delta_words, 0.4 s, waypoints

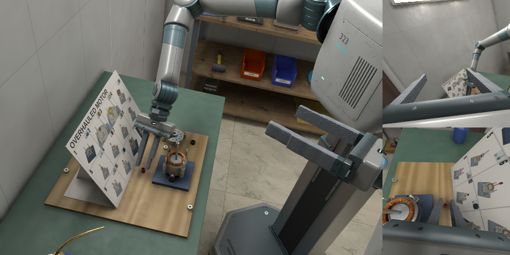R -48 910 768, -20 83 -52, -93 0 36, 24. L 233 392 463, -76 7 65, 64 27 72, 128. Base. Camera 1783, 9 68 73, 99 -13 0

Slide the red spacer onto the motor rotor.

R down 16 tipaway 0 L near 1 tipaway 0 B500500500
